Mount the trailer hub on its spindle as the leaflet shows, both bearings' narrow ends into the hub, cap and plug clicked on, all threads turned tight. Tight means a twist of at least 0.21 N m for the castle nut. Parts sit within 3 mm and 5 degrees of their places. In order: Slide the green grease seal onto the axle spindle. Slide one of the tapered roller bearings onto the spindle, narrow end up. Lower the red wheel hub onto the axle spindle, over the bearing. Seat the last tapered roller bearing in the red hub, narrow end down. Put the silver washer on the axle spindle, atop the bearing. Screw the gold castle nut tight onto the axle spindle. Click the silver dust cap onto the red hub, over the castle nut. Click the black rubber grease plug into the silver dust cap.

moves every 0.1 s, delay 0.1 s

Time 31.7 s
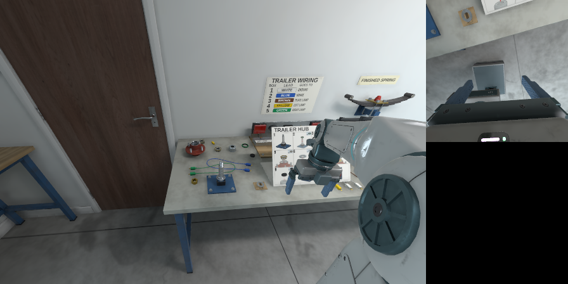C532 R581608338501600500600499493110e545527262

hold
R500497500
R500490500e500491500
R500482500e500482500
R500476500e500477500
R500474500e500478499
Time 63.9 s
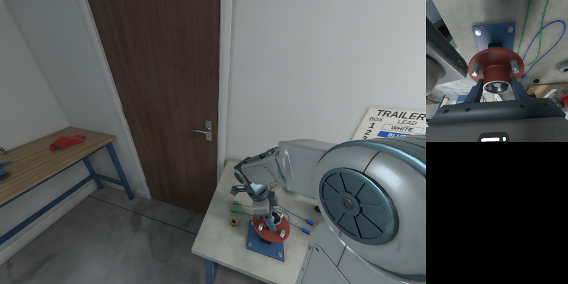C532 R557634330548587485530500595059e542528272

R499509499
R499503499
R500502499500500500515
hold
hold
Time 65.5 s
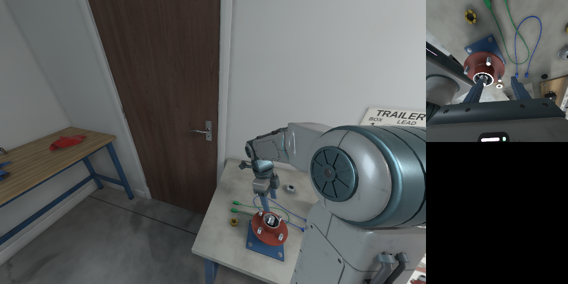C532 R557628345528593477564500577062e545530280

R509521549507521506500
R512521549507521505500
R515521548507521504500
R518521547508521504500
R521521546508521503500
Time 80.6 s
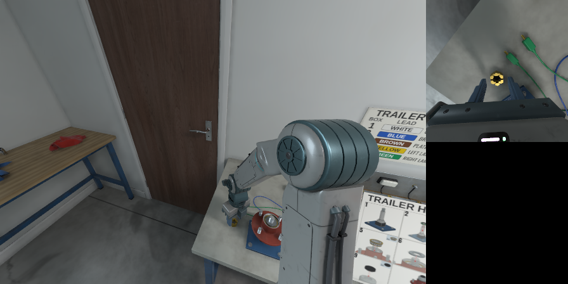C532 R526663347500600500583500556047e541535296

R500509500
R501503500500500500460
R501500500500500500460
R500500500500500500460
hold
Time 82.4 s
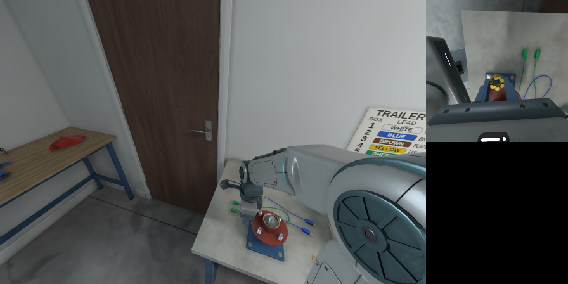C532 R534637333500600500513500599029e540527262

R537471494500464500500
R539473500500464500500
R534483503500467499500
R526496503500471499500
R515507502500479499500
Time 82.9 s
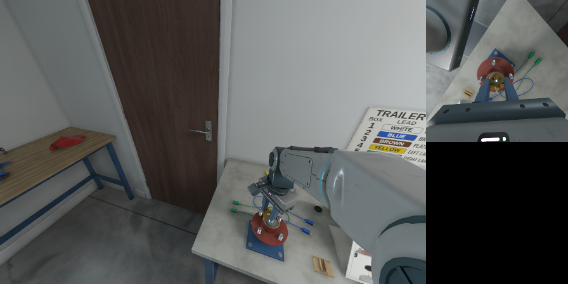C532 R551623329500600500451500587029e539528252

R507512501500486500500
R502510500500493500500
hold
hold
hold
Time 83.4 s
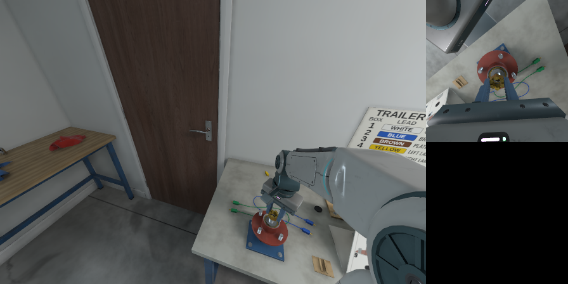C532 R556627330500600500433500574029e541527255

R500506501
R500512502
R500514502
R500512501500504500500
R500507500500524500500
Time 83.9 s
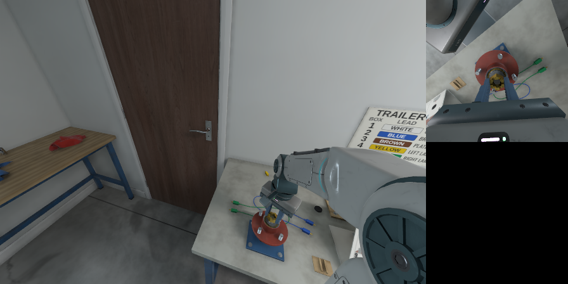C532 R555632331500600500433500574029e542527257

R500503500500546500500
R500502500500557500500
R500502500500560500500
R500502500500561500500
R500502500500561500500
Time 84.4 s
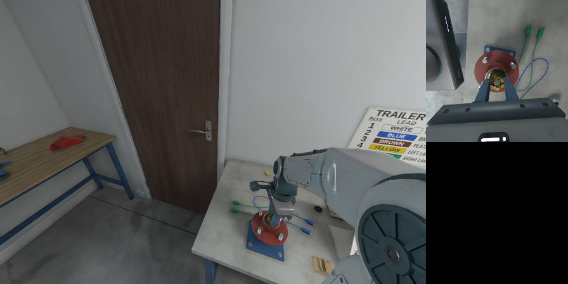C532 R556632331500600500514500599029e541527258

R500502500499560500500
R500502500499560500500
R500502501499561500500
R500502501499561500500
R500502501499560501500
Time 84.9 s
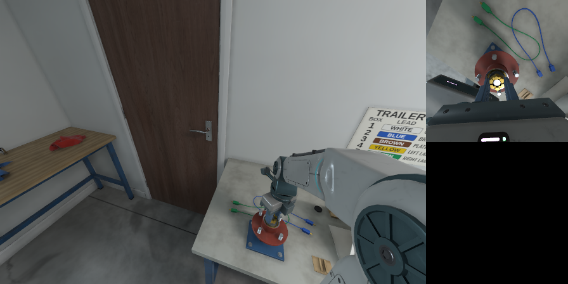C532 R555632331500600500594499533029e541527258

R500502501500560501500
R500502501500560501500
R500501501499561501500
R501501501499561501500
R501501501500560501500
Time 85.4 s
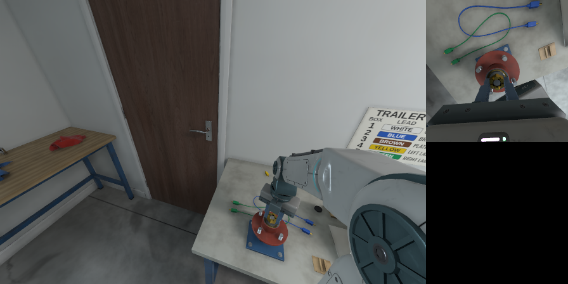C532 R555633331500600500573500432029e540527258

R501501501500560500500
R501501501499561500500
R501501500500561500500
R501501500500560501500
R501501500499560501500
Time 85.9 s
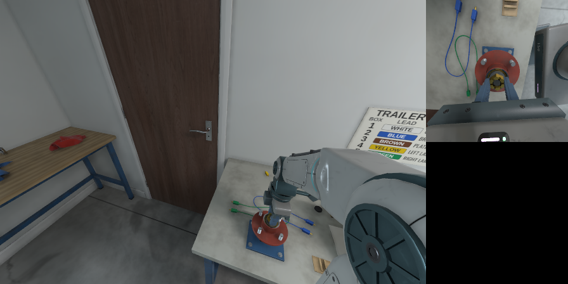C532 R555633331500600501473501404029e539527258

R501501500499560501500
R501501500499561501500e495500502
R501501500499557501500
R501500500499536500500
R500500500500514500500
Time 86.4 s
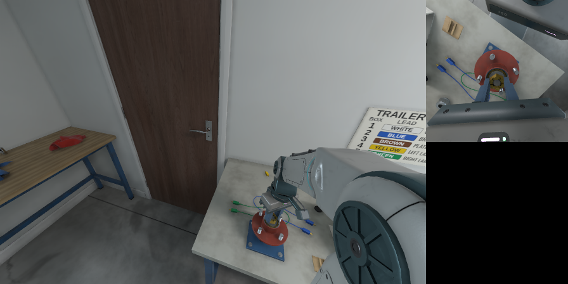C532 R556633331500600500404500473029e537527259

hold
hold
R501500500500500500513
hold
hold
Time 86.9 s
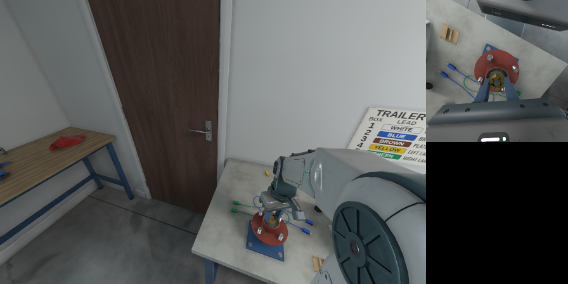C532 R556633331500600501402501478043e537527259

hold
R499500500500496500500
R500500500500476500500
R500501499500454500500
R500500500500443500500
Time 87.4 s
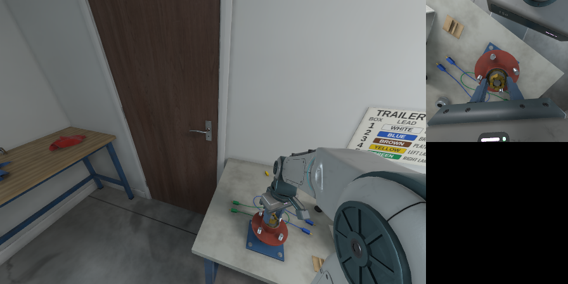C532 R556633331500600500410500456042e537527259

R500500500500441500500
R500500500500440500500
R500500500500440500500
R500500500501440500500
R500500500501441500500
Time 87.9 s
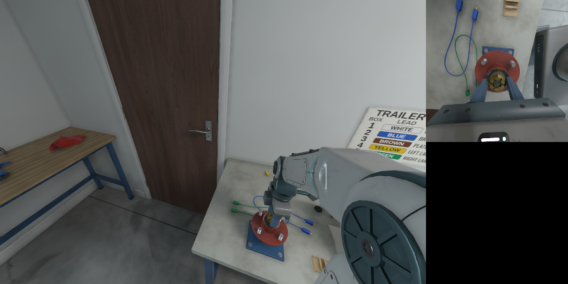C532 R555633331500600500497500400042e539527259

R500500500500441500500
R500500500500440500500
R500500500500440500500
R500500499501441500500
R500500500501441500500
